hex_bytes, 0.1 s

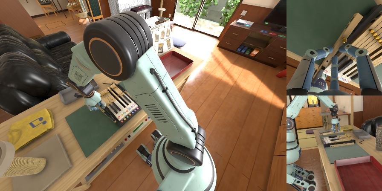R -297 568 305, -2 100 1, 61 1 79, 19, tips 0 -12 147, 17 11 145, -17 11 145. Base. Camera 673, 0 82 57, 100 0 0

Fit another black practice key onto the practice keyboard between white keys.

8439547D77F381584AF7E800800800800800800800800800800800800
